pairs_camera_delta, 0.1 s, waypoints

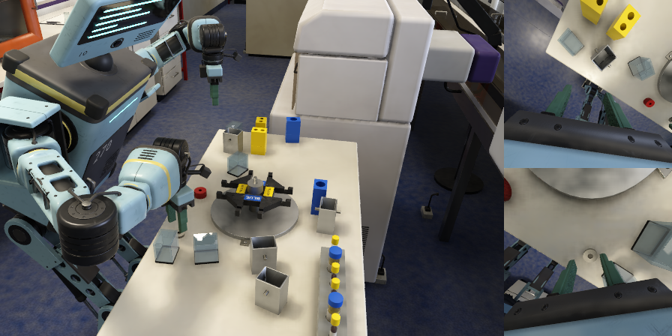R -195 141 1090, -2 85 52, 64 41 -65, 44. L -128 -238 1419, -1 86 51, 18 51 -84, 59. Base. Camera 727, 1 -86 -52

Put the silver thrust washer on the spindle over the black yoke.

R: position x=+2 y=+14 z=+6 | L: position x=+0 y=+1 z=-1 rotation rx=+0.3 ry=-0.2 rz=+0.3 | base forward=+0 left=+0 turn_left=+0.0
